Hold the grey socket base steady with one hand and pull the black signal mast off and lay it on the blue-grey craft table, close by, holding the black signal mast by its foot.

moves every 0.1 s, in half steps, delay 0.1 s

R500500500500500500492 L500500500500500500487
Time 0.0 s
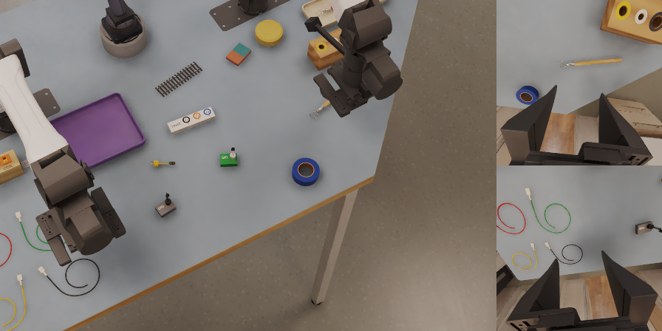C562 R427852405500600502586499551075 L552854481498600500585501552075

R516498505500510494500 L499500486500516494500
R540496512501526484492 L496500464499544484482
R555500521503542478500 L481496441499570478500
R565504525505552474492 L458490418497594472487
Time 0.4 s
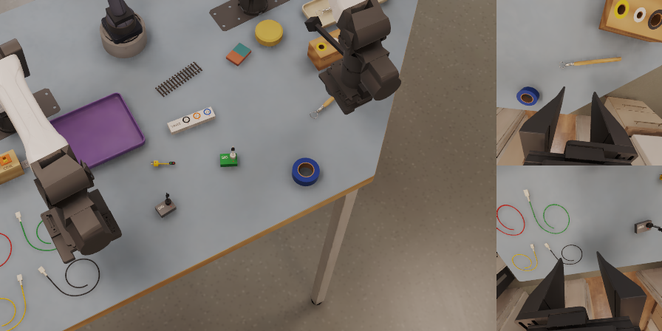C562 R427852405501600502587498550059 L552854481499600501587501550048

R569508529509558474500 L438486405497606470500
R571506531511560474492 L424488406499612470487
R571502527513562477500 L414490410501612470500
R569500525515562477500 L406492412503612470500
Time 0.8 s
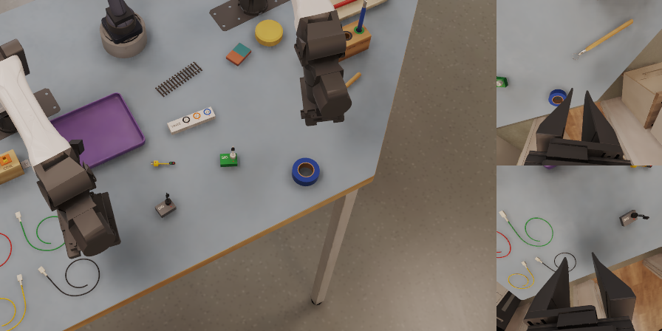C562 R435855409510599507596489527043 L540851469511599496599489503022

R567498525517562479500 L398492413503610470500
R565496525519560479500 L390494413505610470500
R563494525521560481500 L379496420505610470500
R563492525521560481500 L371500426507612468500
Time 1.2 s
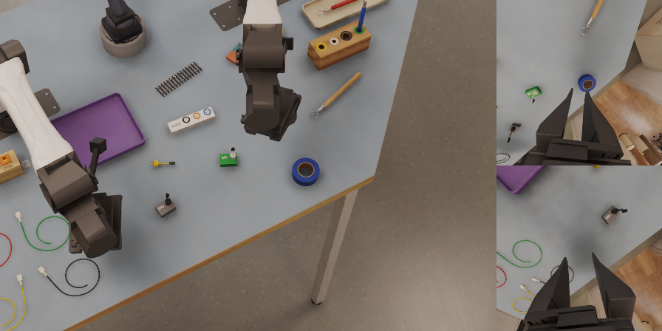C562 R441857412518598512598482500043 L523850458518598490586479454022

R561490525523560483500 L367506434507612468500
R559490523525560485500 L363510436510612466500
R557490523525560485500 L363516436510610466500
R557490521527560485500 L363522438508610464500
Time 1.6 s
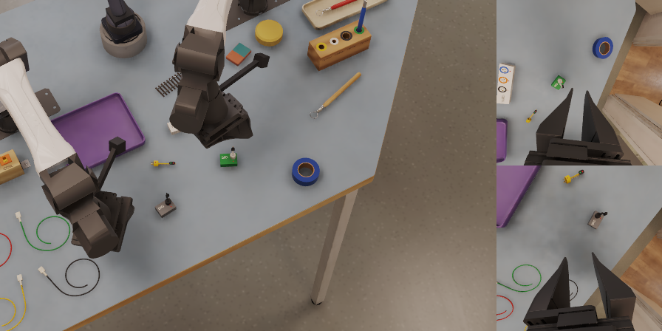C562 R447858415525595517594480474043 L503850451522596483550474418022

R555490521529558487500 L364526442508610462500
R557488519529558487500 L366526450510612460500
R557486517531558489500 L368526452510612458500
R555486515531556489500 L370528452510612458500
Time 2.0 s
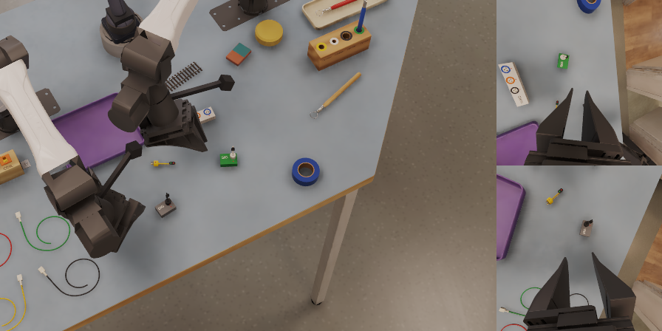C562 R453859418532592522584483449043 L483854446525594476502475403022

R551486516532554491500 L378534452512610456500
R547488516532552491500 L388544453512604454500
R541488516528546493500 L408546452512592456500
R535486514524538493500 L430546453512578462500
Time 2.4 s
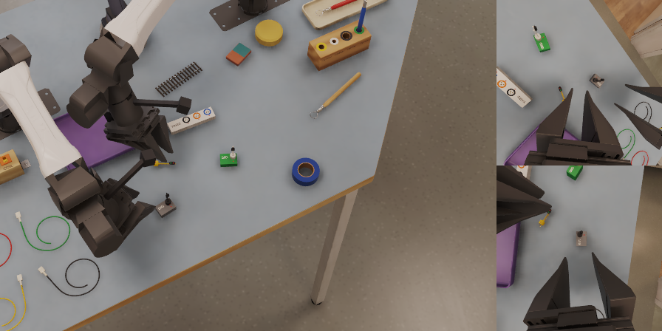C562 R458861420538588527570491429043 L465859443527591469453484413022

R532484509518530493500 L452536458509560468500
R526482505512522493500 L470522463505542476500
L479510469501528484500
R516482505
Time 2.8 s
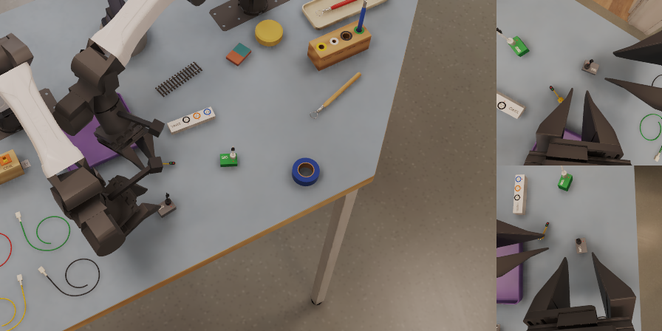C562 R460861422542586530560499420043 L459864439530589467431497428022

hold
L491506486
hold
R510502504500502494500 L490498490494500502500
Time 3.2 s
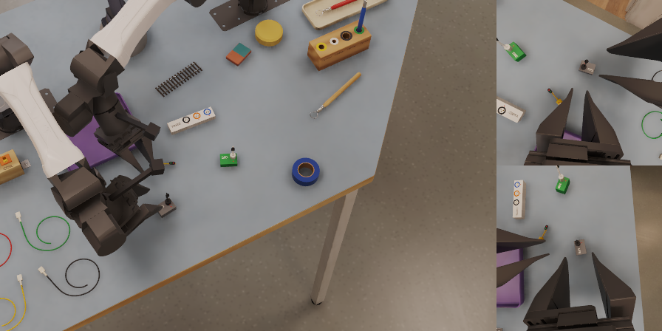C562 R461861421543585530558500419043 L459864438531589466427499431022

R512528503504502496500 L492484492487496513500
R516550505 L501480488487496515500
R518562507506500496500 L515480485489500514500
R518574509 L525494481494504508500
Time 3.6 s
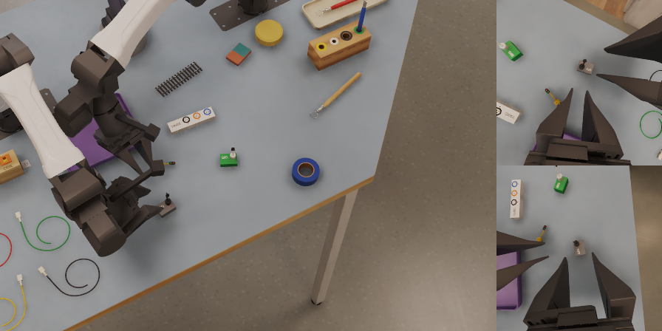C562 R462863421544585530558499418043 L459865437530589465428497431022

R513580513508500498500 L527514471498506502500
R509572514508500498500 L530528463500506500500
R507560516 L526534465502506498500
R507546514506500498500 L517534473
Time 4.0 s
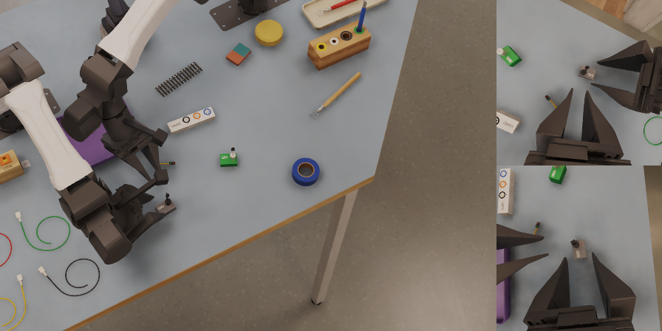C562 R462872423543585532558502419043 L462866435529589464427496431022

R507536512 L511536482
R508526508
L504538496
R506516508506502498500
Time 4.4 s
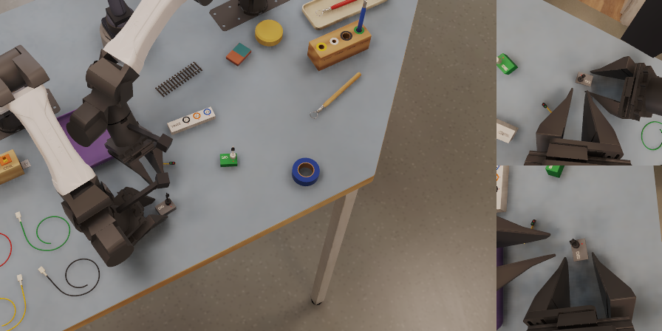C562 R462876423543584532559502419043 L464866432528588462426495433022

hold
hold
R506510506502500500500 L504524500504500498500
R506504496496498500491 L502504496500500498500
R508500494492498500500 L500484502498502498500
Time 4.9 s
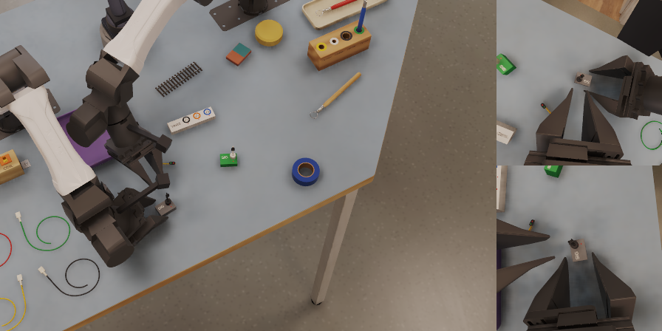C562 R463876423543584532558501419043 L464866431528588462426494433022

R506500492492498500466 L496468510498506494500
L496478508500508494500
R506500492 L500506498502506498500
L509528488502504500500
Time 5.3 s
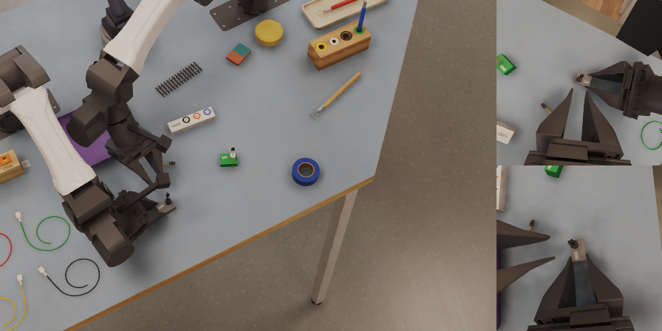C562 R463876423543584532559501419024 L463866432528588462425495434022

L517546483504500500500
L521560481
L525568483506496500500
L525572487
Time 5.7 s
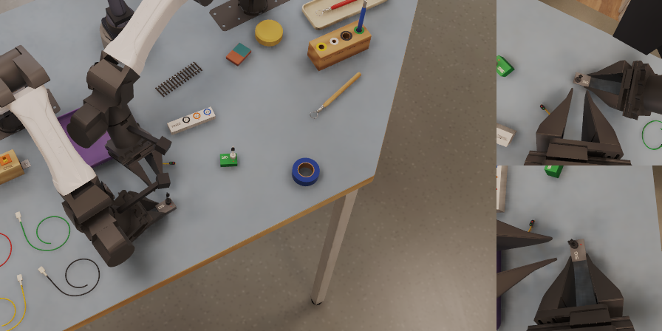C562 R463876423543584532559501419024 L464867430528588461425494434022

L518568495510498498500
L510556498
hold
hold
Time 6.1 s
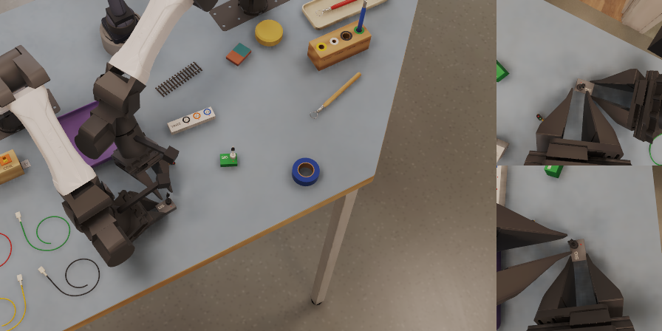C562 R463876423543584532559501419024 L467872429529588462426495432022

hold
R502498494496500500500 L503528488504502502500
R500496496500500500500 L503524476500500504500
L505526470
L509528468
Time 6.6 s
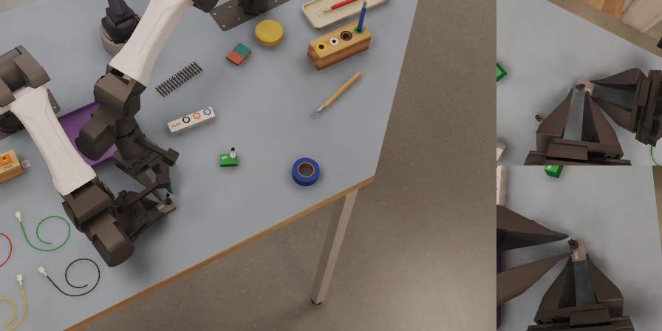C562 R463876423543584532559501419024 L467873428528588463426495433022

L507524470500500504500
R502496498
L501516482
hold
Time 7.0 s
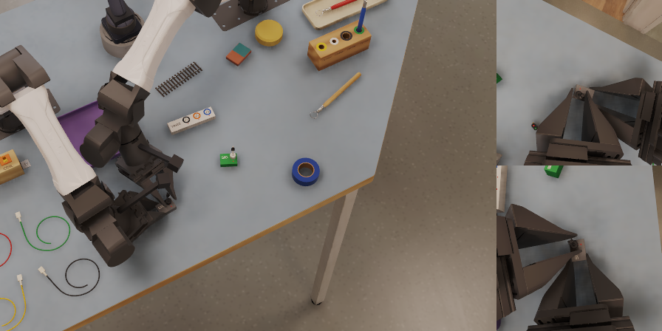C562 R463876423543584532558501419024 L469874426528589463426495433022

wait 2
L498510494502500506500
L502506498504498508497
R500494496500500500500
hold
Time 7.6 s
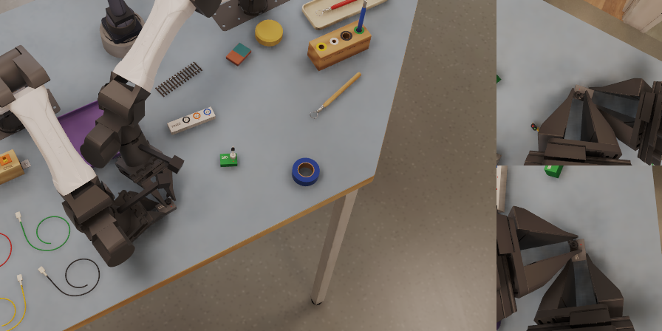C562 R463876423543584532558501419024 L468874426528589463427495432019

hold
L502502498
R502494498
L502502498502498504496
hold
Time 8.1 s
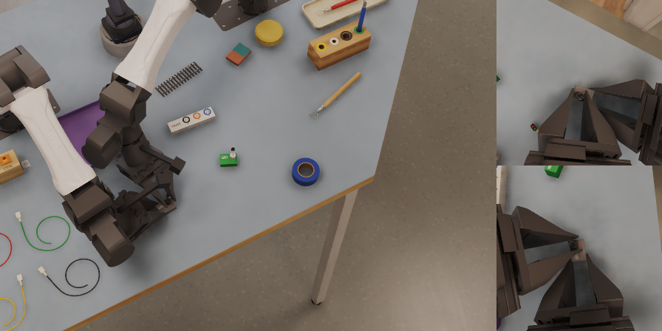C562 R463876423543584532558501419024 L468875426526589464427494432019

L502500498502498504485
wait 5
R494508498500500506500 L497450482488498505500
R486522497497500512500 L493408470476498505500
R476534497497500518500 L497390470470496505500
R468544497495500524500 L503380472466496502500
R462554498495500528500 L507364470462494502500
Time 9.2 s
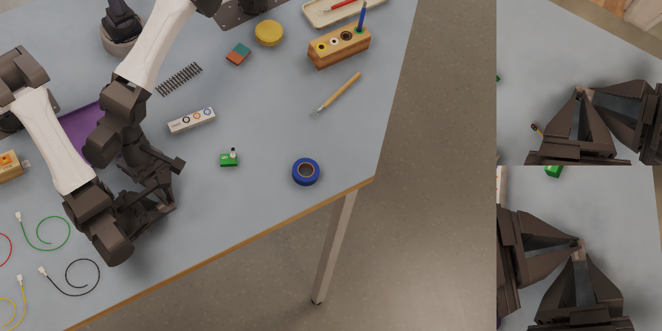C562 R463876423543585532558501419024 L468874426526589464427494432011

R458558500495500528500 L511350470458494502500
R466548498497500524500 L511350470456494502500
R474536499497500518500 L511358470458494502500
R476532499
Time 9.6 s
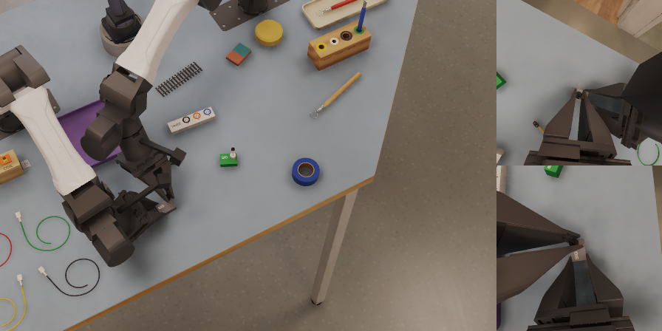C562 R462877422542585531558501419024 L469864424526586456428487432011

hold
hold
hold
R486514497500500508519 L489514532517498525500
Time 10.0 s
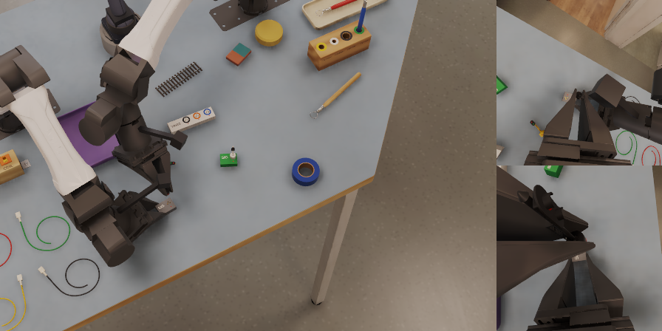C562 R462877422542585531558501419024 L469856422525582449429480433011

R496498496500500502500 L471530559534496550500
R498496496500500500500 L459540576547492568500
R498490496 L456538584553490578500
R494474494500500498500 L463512574548484580500
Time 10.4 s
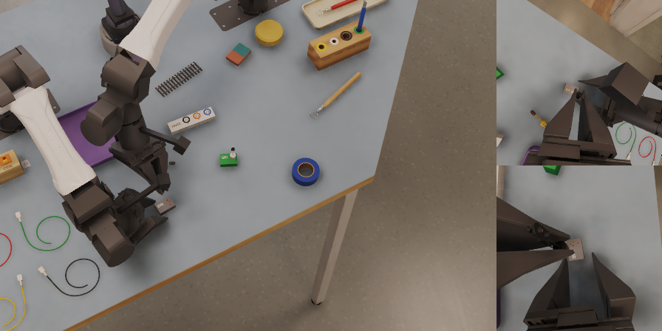C562 R462877422542585531558501419043 L466861426513590458432477430011

R488454489 L469486557542480582500
R487440485498498496500 L480474545540474580500
R489428481 L492472536539470578500
R491422482 L507488520541464572500
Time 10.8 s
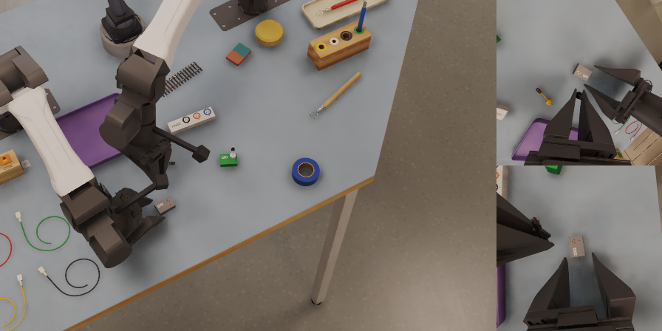C562 R461875422541585532558503418043 L463865433485596477447473420011

R491422484494498494505 L520504507541460570500
R485428485496498498500 L535504490539456568500
R479434483496498500507 L545506474535452568500
R477436481 L552514460533452568500
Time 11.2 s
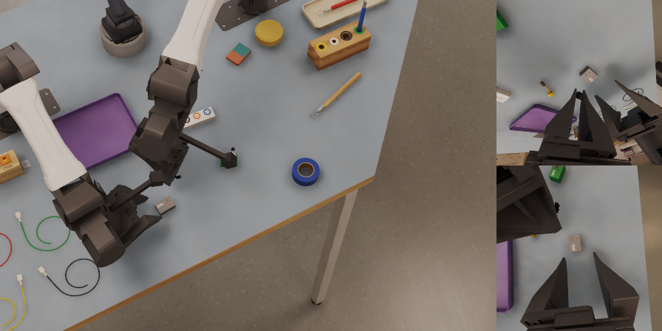C562 R460867419542585531558501419055 L468864433461591487470474408011

R475438481496498500505 L552522452531454567500
R473438479 L544528454533456570500
R473440479494498498500 L534530457533458570500
R473444479492498498500 L524534461531464565500
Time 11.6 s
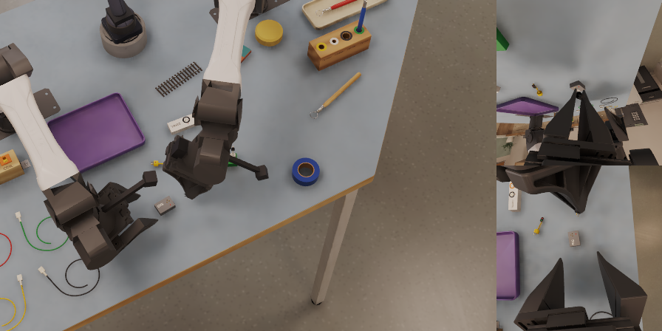C562 R457862416542585532558502418060 L479867426440579486498481402011

R477450481 L518540467529470559500
R481456485492498498500 L505548482526478545500
L498554500523486533500
L490548510
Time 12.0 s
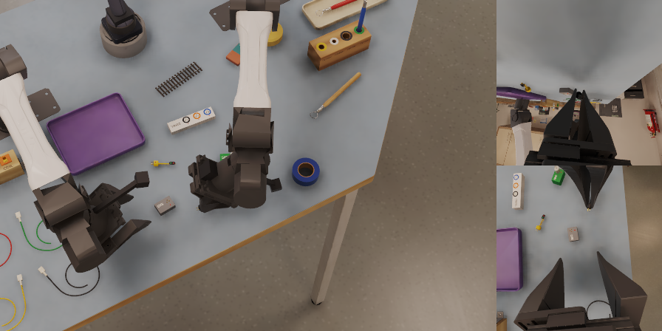C562 R454858414542585531558501418060 L484872423426566486515495401011

L487540511511496515500
R494474494
hold
R496474492 L496530508508500504500
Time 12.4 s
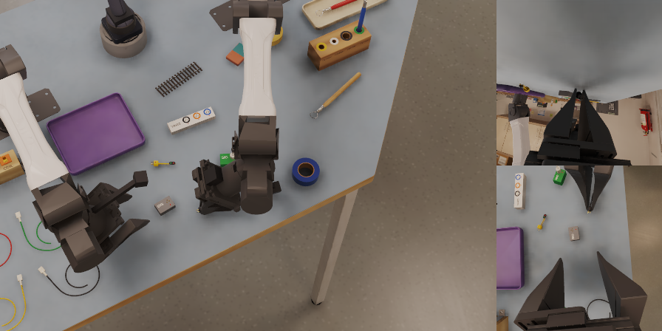C562 R454858414542585532558502419060 L483875423422561486517500402011

hold
hold
L498512502504500500510
L500498498502500500500
L500494498
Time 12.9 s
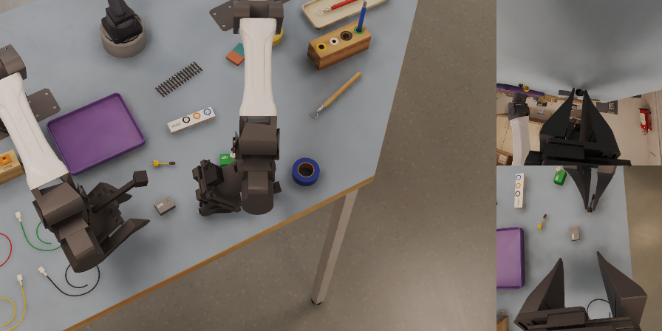C562 R454858414542585532558502419060 L483875423422561486518500402021

L502486500502500500500
L506444508498502502500
L511404523498502502538
L516382545500502504500
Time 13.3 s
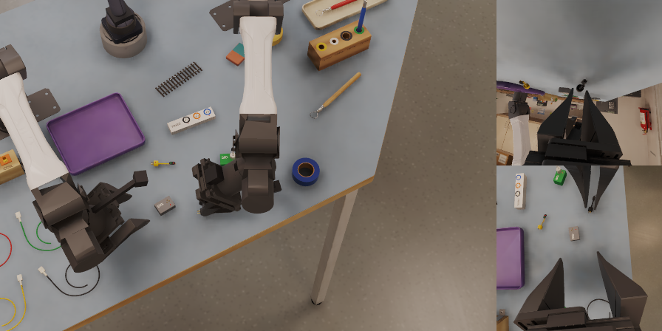C562 R454858414542585532558502419060 L484873423422561486518500402032

L517366557498500504518
L520366553494500504500
L518386547
L512428537
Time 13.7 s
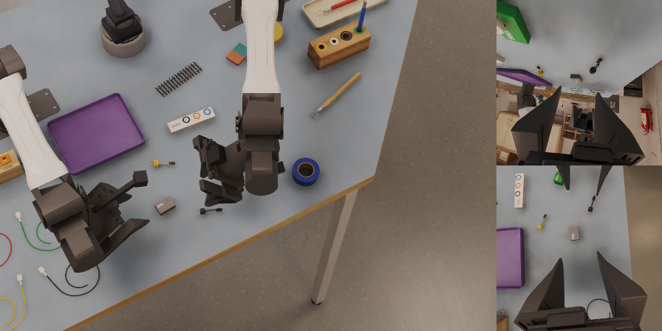C562 R454858414542585532558502419060 L486860429422561486518500402061

hold
hold
hold
hold
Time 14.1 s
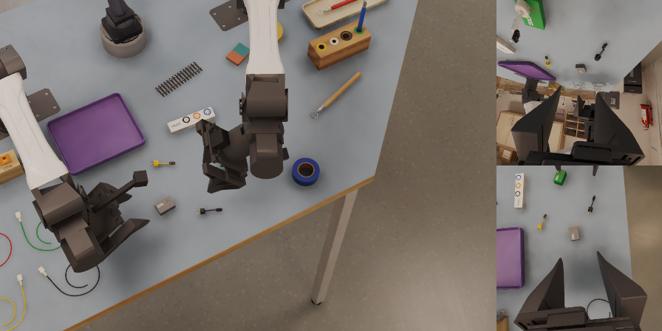C562 R454858414542585532558502419060 L487854431422561486518500402061

hold
hold
hold
hold
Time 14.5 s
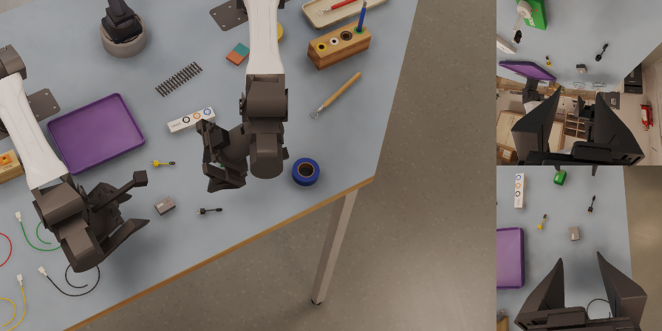C562 R454858414542585532558502419060 L487854431422561486517500402061

hold
hold
hold
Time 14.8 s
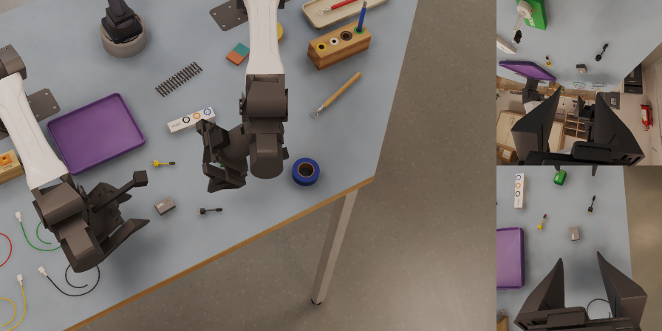C562 R454857414542585532558502419060 L487854431422561486517500402061

hold
hold
hold
hold
hold
hold
hold
hold
hold
hold
hold
hold
R496476492492500498500
hold
hold
hold
hold
hold
hold
hold
hold
hold
hold
hold
hold
hold
hold
hold
hold
hold
hold
hold
hold
hold
hold
hold
R496478494
hold
hold
hold
hold
hold
hold
hold
hold
hold
hold
hold
R496478494
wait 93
done
